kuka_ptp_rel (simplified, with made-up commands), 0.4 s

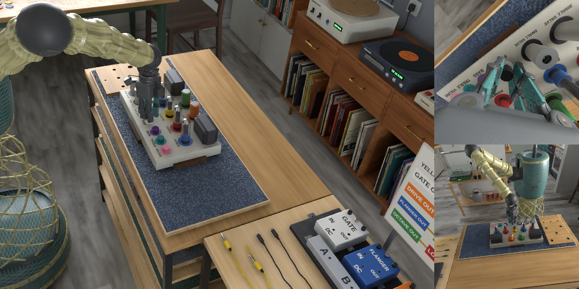R joints 145 40 23 120 -61 -53 -86, 631 -279 103, 1 0 -100, 75 66 1, 21. Torso joints 597. Base. Camera 305 -1494 1096, 33 67 -67, 92 -38 8

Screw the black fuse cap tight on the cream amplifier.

PTP_REL {A1 3.26, A2 -7.58, A3 -7.19, A4 0.02, A5 8.40, A6 7.23, A7 40.24}
GRIP(16.3)
